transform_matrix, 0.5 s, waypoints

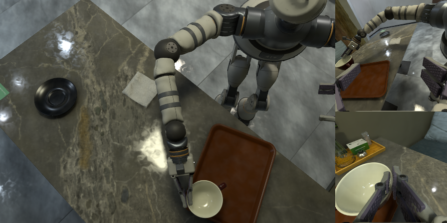R 715 -269 138, 84 31 -45, 27 -95 -14, 5. L 352 113 254, -6 -95 -32, -95 15 -28, 120. Camera 822 -313 1136, -38 -6 -92, -16 99 0
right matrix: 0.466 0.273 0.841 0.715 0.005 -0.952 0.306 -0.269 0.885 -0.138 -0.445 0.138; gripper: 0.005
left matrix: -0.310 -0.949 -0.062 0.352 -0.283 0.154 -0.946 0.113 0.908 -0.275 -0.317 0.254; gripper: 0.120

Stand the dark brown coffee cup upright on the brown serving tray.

right matrix: 0.442 0.548 0.710 0.729 0.135 -0.823 0.552 -0.148 0.887 -0.148 -0.438 0.110; gripper: 0.000
left matrix: -0.310 -0.949 -0.063 0.352 -0.282 0.155 -0.947 0.113 0.908 -0.276 -0.316 0.254
